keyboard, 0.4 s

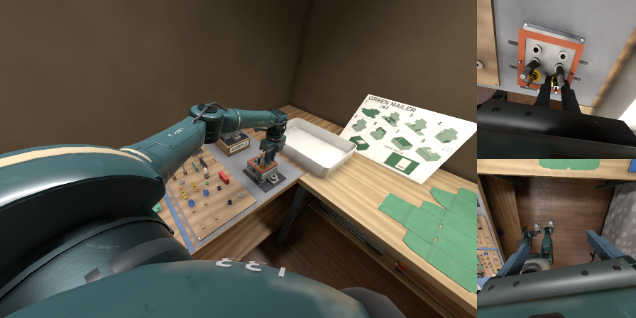R 452 86 -8, 0 100 0, 79 0 -62, 110. L 146 496 544, 0 100 0, 80 0 60, 19. Base. Head 38 42. Camera 580, 0 67 74, 100 0 0

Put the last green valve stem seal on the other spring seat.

L> r21
